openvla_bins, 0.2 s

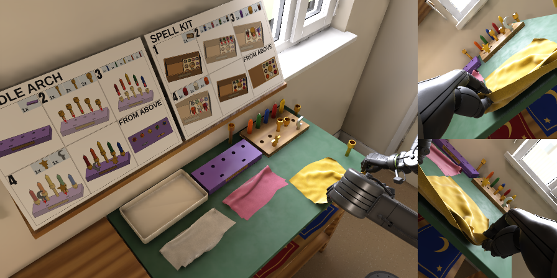R 595 126 1312, -15 58 80, -71 -63 33, 0, tips 10 41 102, 19 43 106, 2 42 108, -11 38 102, -24 40 92. L 451 209 1225, -13 57 81, 64 67 -38, 0, tips 13 -47 99, 19 -48 105, 4 -48 105, -11 -42 102, -24 -44 92. Base. Camera 1091, 0 -70 -72

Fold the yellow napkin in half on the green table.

123 120 128 125 134 128 0 128 128 128 128 128 128 128 128 128 128 128 128 128 128 128 123 118 128 124 130 126 0 128 128 128 128 128 128 128 128 128 128 128 128 128 128 128 128 128 128
